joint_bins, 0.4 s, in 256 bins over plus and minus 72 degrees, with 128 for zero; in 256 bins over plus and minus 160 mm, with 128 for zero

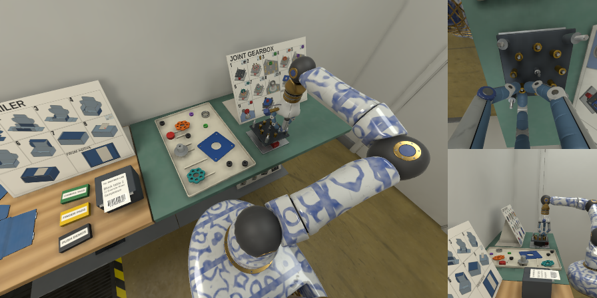R joints -78 -66 -81 103 -65 92 38, 359 -320 81, 1 0 -100, 82 -57 1, 8, tips 0 -12 146, 11 6 146, -10 6 146. Torso joints 447. Base. Camera 6 118 613, 54 -27 -80, -45 -89 0

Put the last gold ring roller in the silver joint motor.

128 128 127 129 127 127 128 0 128 128 128 128 127 128 126 130 129 128 128 128 128
